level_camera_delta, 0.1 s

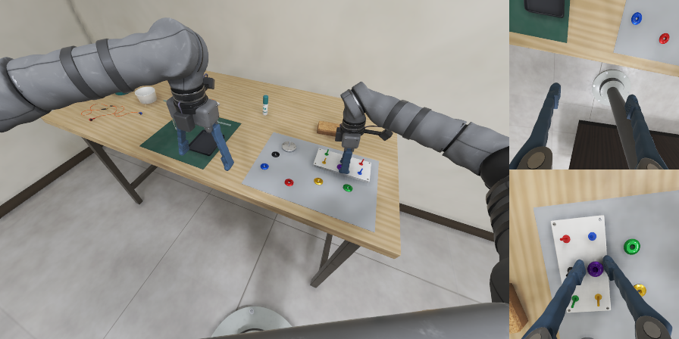R 329 533 494, 17 98 -6, -35 1 -94, 35. L -129 373 376, 0 100 0, 92 0 -39, 124. Camera 562, 0 75 66, 100 0 0

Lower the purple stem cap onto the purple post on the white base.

R500495499499489500501
